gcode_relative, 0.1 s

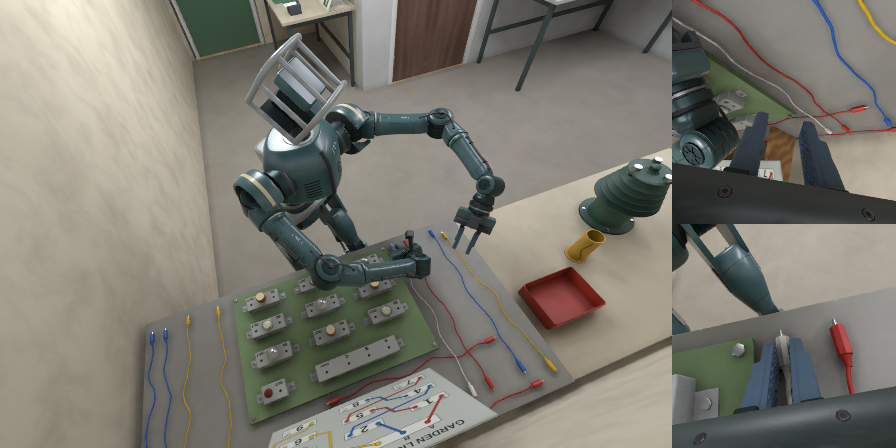R 384 66 17, -66 37 -65, 48 87 1, 12. L 589 122 158, 11 -64 -76, 99 17 0, 30. Base. Camera 676 -475 1005, -44 40 -80, 75 66 -9

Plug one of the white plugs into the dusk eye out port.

T1 G91 G1 X0.1 Y0.6 Z21.6 A0.3 B-0.7 C-0.2 S0.0
